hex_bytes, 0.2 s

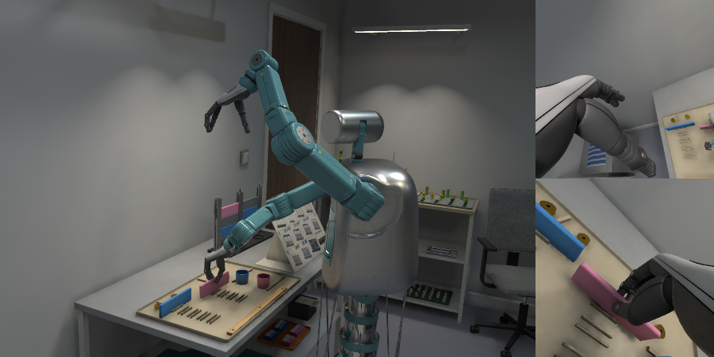R -169 695 1647, 0 100 0, -89 0 46, 4, tips 17 39 123, 21 58 124, 4 57 122. L -117 125 1475, 0 100 0, 100 0 -7, 96, tips 15 12 123, 21 -106 124, 4 -106 125. Base. Camera 750, 1 18 98, 100 -4 0

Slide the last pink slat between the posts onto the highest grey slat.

7D5822678800800800FFF800800800800800800800800800800800800800800800000800800800800800800800800800800800800
